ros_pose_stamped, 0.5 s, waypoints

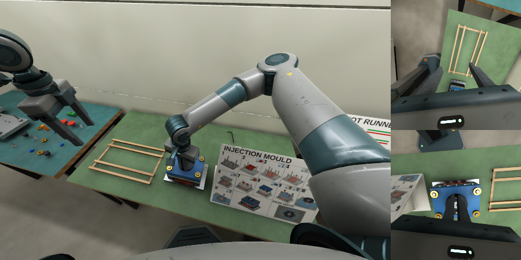R 414 17 990, 0 0 -100, 53 85 0, 9. L 476 358 1198, 0 0 -100, 100 4 0, 84. Base. Camera 134 -5 1547, 67 -7 -74, -10 -100 0
right_pose: {position: {x: 0.4138, y: 0.0175, z: 0.9898}, orientation: {x: 0.274, y: 0.962, z: -0.001, w: 0.002}}
right_gripper: {position: 0.0087}
left_pose: {position: {x: 0.4763, y: 0.3579, z: 1.1985}, orientation: {x: 0.694, y: 0.720, z: -0.001, w: 0.002}}
left_gripper: {position: 0.0840}
base: {forward: 0.0000, left: 0.0000, turn_left: 0.000}

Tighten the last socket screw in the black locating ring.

right_pose: {position: {x: 0.4147, y: 0.0168, z: 0.9899}, orientation: {x: 0.779, y: 0.628, z: 0.000, w: 0.002}}
right_gripper: {position: 0.0000}
left_pose: {position: {x: 0.4765, y: 0.3580, z: 1.1985}, orientation: {x: 0.694, y: 0.720, z: -0.001, w: 0.002}}
